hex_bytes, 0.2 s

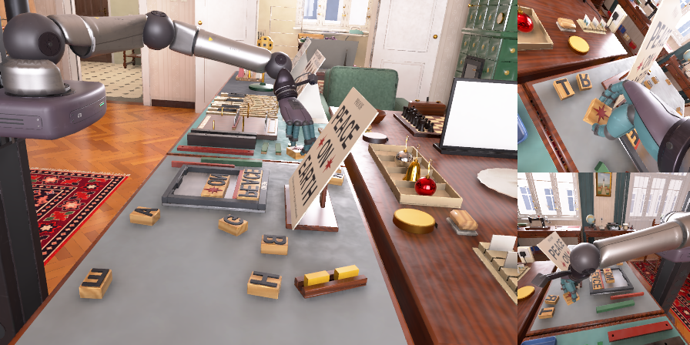R 133 354 1122, 2 100 2, 45 1 -89, 47, tips 15 15 124, 24 76 125, 7 76 125, -9 40 59, -21 39 54. Base. Camera 434, 2 36 93, 100 -5 0

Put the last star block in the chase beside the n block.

63E78675982185A563AB4800800800800800800800800800800800800800800800800800800
